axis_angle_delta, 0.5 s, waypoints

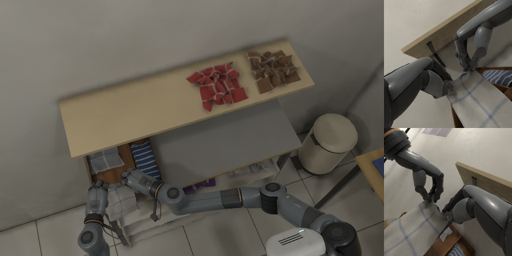R 571 321 146, 50 44 -75, 56 49 66, 0, tips 15 39 125, 24 51 125, 6 52 126, -13 48 121. L 573 397 140, 64 -21 -74, -71 22 -67, 0, tips 18 -41 122, 24 -56 124, 6 -56 124, -13 -51 121. Base. Camera 19 290 1501, 44 -18 -88, -34 -94 3

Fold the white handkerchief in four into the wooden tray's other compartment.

right position: 4.7 0.0 -1.4; rotation: 0.98 0.15 -0.14 0.1; gripper: 0.0; thumb: 0.4 2.4 -0.9; index: -0.1 -1.4 -0.6; middle: 0.0 -0.9 -0.5; ring: 0.0 0.1 0.0
left position: 4.4 0.0 -1.0; rotation: 0.52 -0.13 0.84 0.1; thumb: 0.0 -0.6 -0.2; index: 0.0 0.4 -0.1; middle: 0.0 0.2 -0.1; ring: 0.0 0.0 0.0
base: 0.0 0.0 0.0
